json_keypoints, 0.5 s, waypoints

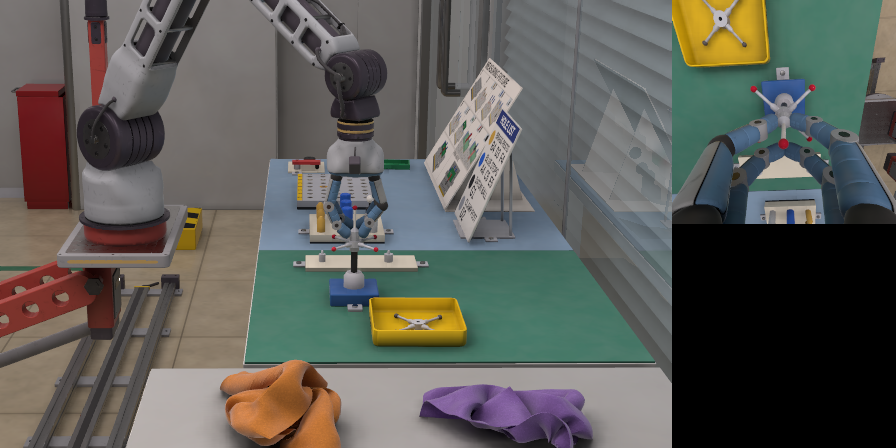R 721 -351 1000, 0 -1 -100, -100 3 0, 10, tips 18 -13 146, 18 13 146, -18 6 143, -18 -6 144. Camera 639 -2116 1534, 3 96 -29, 100 -3 1
{"arm": {"points": [720.3, -350.2, 1119.7, 735.7, -351.5, 999.8, 706.0, -350.7, 999.7], "thumb": [18.0, -12.6, 146.1], "index": [18.4, 13.0, 146.2], "middle": [-18.4, 6.1, 143.4], "ring": [-18.4, -5.9, 143.5]}}

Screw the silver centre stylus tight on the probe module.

{"arm": {"points": [725.9, -351.0, 1120.0, 735.6, -355.1, 1000.1, 716.6, -348.9, 1000.0], "thumb": [17.8, -7.3, 144.4], "index": [18.4, 5.6, 142.9], "middle": [-18.4, 0.4, 141.2], "ring": [-18.4, -0.3, 141.3]}}
